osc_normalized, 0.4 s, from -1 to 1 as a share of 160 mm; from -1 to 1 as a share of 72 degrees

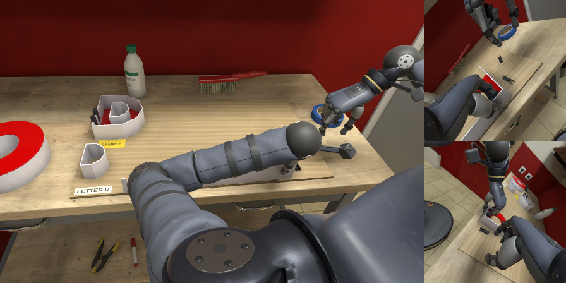R 422 -236 133, 0 0 -100, 14 99 0, 30, tips 15 16 124, 15 78 125, 6 43 74, -10 40 66, -21 39 60. L 394 -85 55, 1 0 -100, -89 46 -1, 0, tips 18 -40 124, 21 -58 126, 6 -53 125, -12 -48 121, -28 -50 110. Base. Camera -5 281 587, 69 -27 -67, -31 -95 6

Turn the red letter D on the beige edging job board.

[0.000, 0.000, 0.000, 0.000, 0.000, 0.000, 0.37, 0.000, 0.000, 0.000, 0.000, 0.000, 0.000, 0.000, 0.000, 0.000, 0.000, 0.000, 0.000, 0.000, 0.000, 0.000, 0.000, -0.001, 0.192, -0.001, 0.002, -0.007, 0.44, -0.012, 0.097, 0.004, -0.002, -0.072, -0.007, -0.005, -0.076, -0.002, 0.001, -0.087, 0.001, 0.000, -0.091, -0.001, 0.000, 0.000, 0.000]
